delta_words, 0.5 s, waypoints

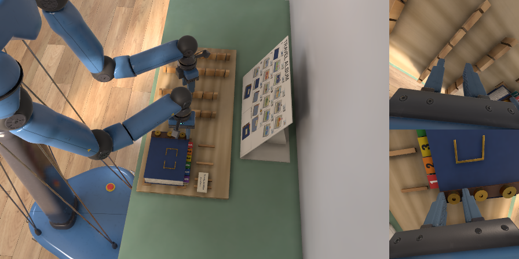R -43 1323 888, 0 100 0, -100 0 4, 32. L -22 1292 1103, 1 100 0, 43 0 -90, 37. Base. Camera 1399, 0 82 57, 100 0 0

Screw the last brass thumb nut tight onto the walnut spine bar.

R right 0 ccw 11 close 32 L right 0 B500500500
